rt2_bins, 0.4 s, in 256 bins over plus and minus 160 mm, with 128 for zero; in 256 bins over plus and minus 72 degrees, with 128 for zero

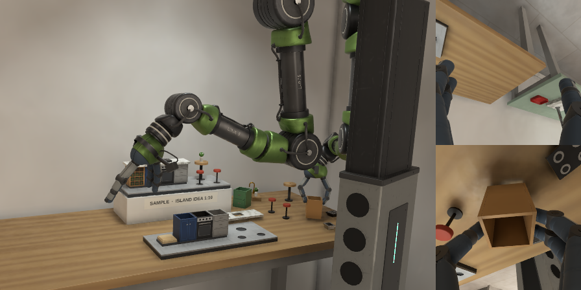R 287 -361 77, -14 19 -97, -81 -58 0, 52, tips 0 -34 145, 12 35 146, -12 35 146. L 262 540 273, 40 7 -91, -17 98 0, 126, tips 0 75 145, 12 -74 147, -12 -74 147. Base. Camera -629 1223 580, 66 -73 -17, -73 -68 4

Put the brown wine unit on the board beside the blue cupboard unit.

0 136 160 165 125 127 175 179 128 128 128 128 128 128 128 128 128 128 128 128 128 128 128 0 128 128 128 128 128 128 128 128 128 128 128 128
